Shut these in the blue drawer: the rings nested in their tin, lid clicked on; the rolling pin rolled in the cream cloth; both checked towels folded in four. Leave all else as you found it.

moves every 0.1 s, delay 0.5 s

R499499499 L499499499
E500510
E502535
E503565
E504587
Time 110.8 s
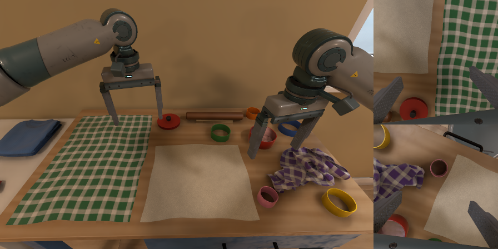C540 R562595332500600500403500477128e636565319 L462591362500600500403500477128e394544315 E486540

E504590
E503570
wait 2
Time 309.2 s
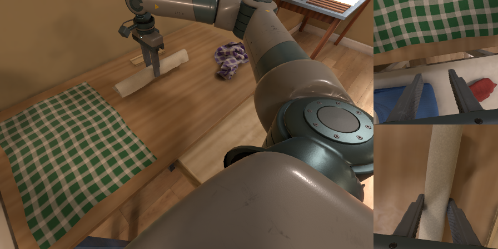C555 R468619401500600501432499573042e553558382 L357602291501600499568499426046e350527209 E457554

R533495483 L525500538501499501497e515498543
R533495483 L525500538
R530495485 L523500535
R527495487 L520500531
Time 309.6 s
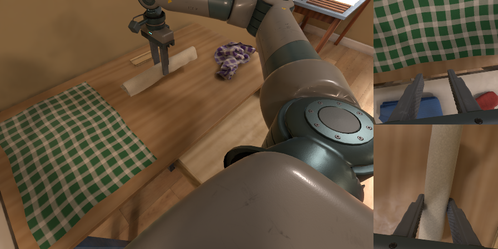C555 R478615397500600501432499573042e563557380 L365602304501600499568499426046e353526222 E457554

R520496489 L515500523
R514496491 L511499515
L506499508
hold
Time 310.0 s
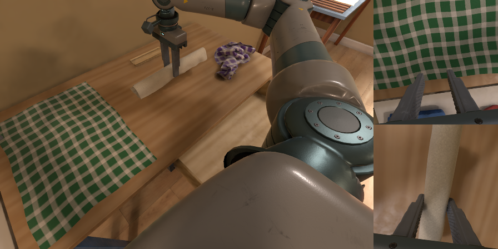C555 R489614392500600501432499573042e574556377 L373603317500600500568500427043e358525235 E457554

hold
hold
hold
hold
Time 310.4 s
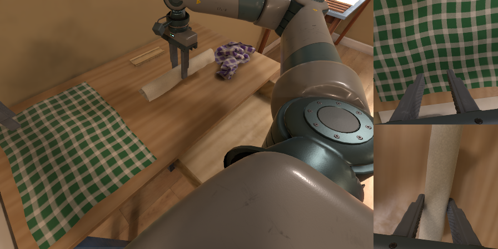C555 R495613389500600500432499573042e579556375 L378603325500600500568500427043e361526242 E457554

L500499498
L499499497
L498499497
hold
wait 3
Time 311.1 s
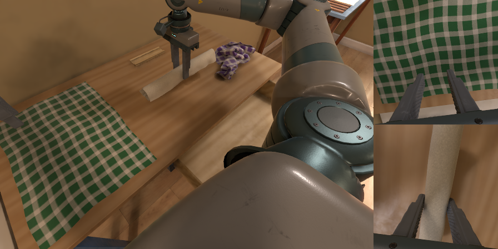C555 R496613389500600500432500573042e579556375 L378603326500600500568500427043e361526242 E457554

hold
hold
hold
hold
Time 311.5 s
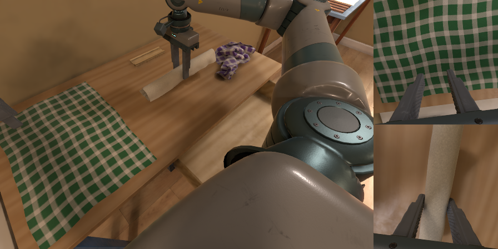C555 R496613389500600500432500573042e579556375 L378603325500600500568500427043e361526242 E457554

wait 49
B499501500
B498503500
B497505500
B497506500
B496506501
B496507501
B495508500
R500498498 B495509500
B495509501
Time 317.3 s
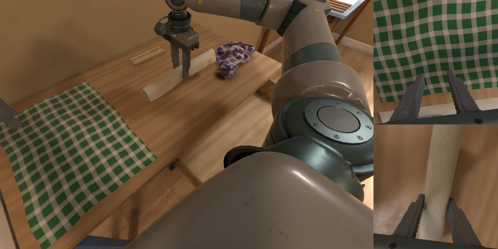C555 R496613388500600500432500573042e579556375 L378603325500600500568500427043e361526241 E457554

B495509501
B494508500
B495508500
B495508500
